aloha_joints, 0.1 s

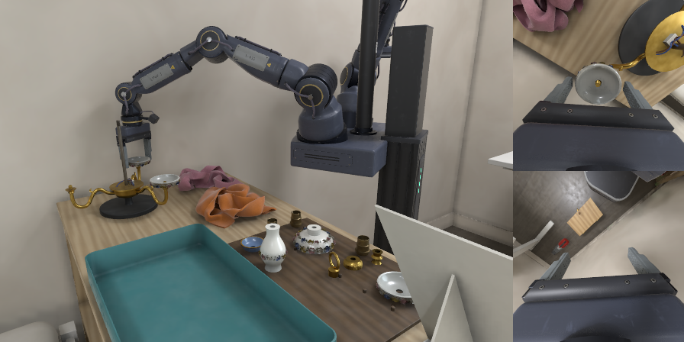R joints 49 -35 -24 120 -20 74 -9, 44 -440 346, 0 0 -100, 87 50 0, 110. L joints 8 63 -38 50 17 64 -26, 600 441 111, 0 0 -100, -10 100 0, 96. Torso joints 574. Base. Camera -380 1233 430, 51 -81 -29, -85 -53 -2
[0.148, 1.107, -0.660, 0.870, 0.296, 1.116, -0.450, 0.88, 0.860, -0.602, -0.418, 2.087, -0.353, 1.286, -0.159, 1.00, 0.574, 0.000, 0.000, 0.000]

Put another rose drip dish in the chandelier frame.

[0.147, 1.106, -0.661, 0.871, 0.295, 1.116, -0.450, 0.91, 0.860, -0.603, -0.419, 2.087, -0.354, 1.287, -0.161, 1.00, 0.574, 0.000, 0.000, 0.000]
